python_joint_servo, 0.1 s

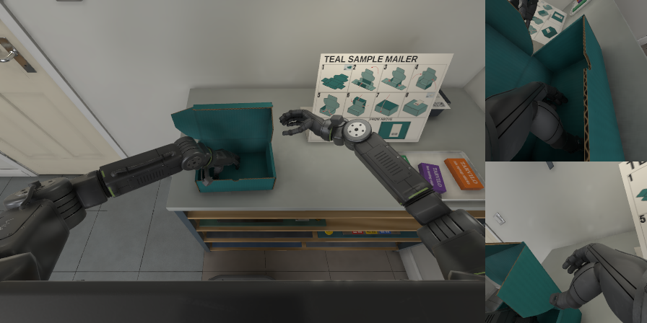R joints 27 40 -36 84 107 -35 12, 568 -131 155, -6 93 -37, 100 5 -3, 44, tips 13 11 105, 18 67 105, 3 68 106, -10 68 102, -24 70 91. L joints 44 35 -75 92 52 -42 1, 483 53 14, 0 0 -100, -56 83 0, 67, tips 13 -2 105, 18 -79 106, 3 -85 105, -11 -81 102, -23 -81 89. Torso joints 850. Base. Head 0 57. Camera 120 -1 647, 54 0 -84, 0 -100 0
right.servo_j([0.480, 0.699, -0.634, 1.466, 1.871, -0.610, 0.212])
right.gripper.move(0.044)
right.move_thumb(0.013, 0.011, 0.105)
right.move_index(0.018, 0.067, 0.105)
right.move_middle(0.003, 0.068, 0.106)
right.move_ring(-0.010, 0.068, 0.102)
right.move_little(-0.024, 0.070, 0.091)
left.servo_j([0.775, 0.611, -1.315, 1.613, 0.912, -0.727, 0.017])
left.gripper.move(0.067)
left.move_thumb(0.013, -0.002, 0.105)
left.move_index(0.018, -0.079, 0.106)
left.move_middle(0.003, -0.085, 0.105)
left.move_ring(-0.011, -0.081, 0.102)
left.move_little(-0.023, -0.081, 0.089)
torso.move(0.850)
base.move(0.000, 0.000, 0.000)
head.move(-0.001, 1.000)

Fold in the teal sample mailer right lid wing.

right.servo_j([0.485, 0.692, -0.635, 1.454, 1.872, -0.614, 0.208])
right.move_middle(0.003, 0.068, 0.105)
left.servo_j([0.766, 0.608, -1.321, 1.593, 0.916, -0.709, 0.003])
left.gripper.move(0.070)
left.move_thumb(0.013, 0.000, 0.105)
left.move_index(0.018, -0.080, 0.106)
left.move_middle(0.003, -0.084, 0.105)
